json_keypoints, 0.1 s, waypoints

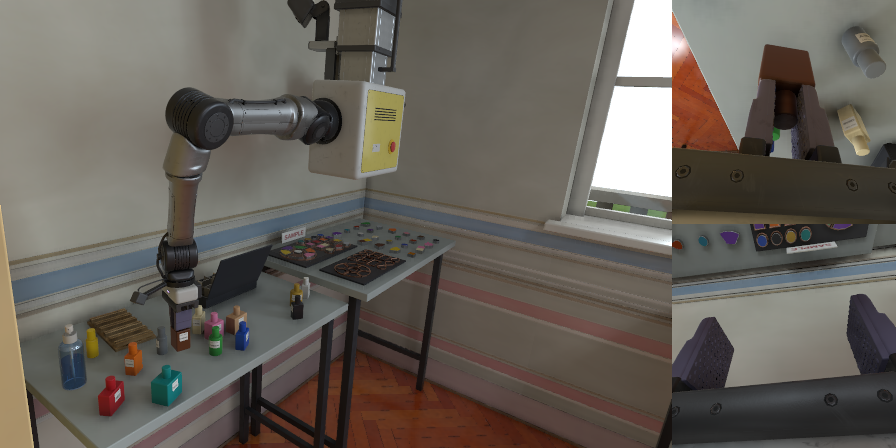R 280 -300 1441, 0 0 -100, 0 100 0, 94. L 127 596 954, 0 0 -100, 95 -31 0, 17. Base. Camera -643 1210 1476, 48 -84 -26, -85 -52 7
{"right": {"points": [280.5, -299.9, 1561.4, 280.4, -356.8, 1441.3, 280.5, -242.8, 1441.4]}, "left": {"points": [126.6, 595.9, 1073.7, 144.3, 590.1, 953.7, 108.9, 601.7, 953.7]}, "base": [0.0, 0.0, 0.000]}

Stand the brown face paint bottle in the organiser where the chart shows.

{"right": {"points": [280.4, -299.8, 1561.6, 280.3, -356.9, 1441.7, 280.5, -242.9, 1441.6]}, "left": {"points": [170.3, 547.9, 1115.1, 179.7, 544.2, 995.1, 160.9, 551.1, 995.1]}, "base": [0.3, 0.0, 0.000]}
